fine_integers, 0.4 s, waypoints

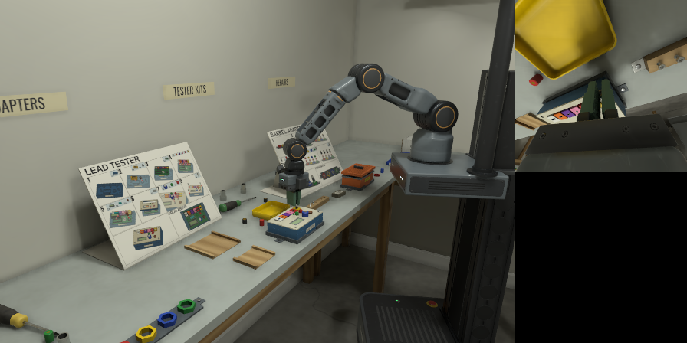R 554 194 63, 0 4 -100, -71 -70 -3, 7. Base. Camera 479 1469 540, 15 -95 -28, -99 -16 -1
55442,19398,6289,-28678,11995,190,691,0,0,0

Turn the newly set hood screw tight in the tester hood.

54651,19027,6173,-23462,20439,380,28,1,0,0
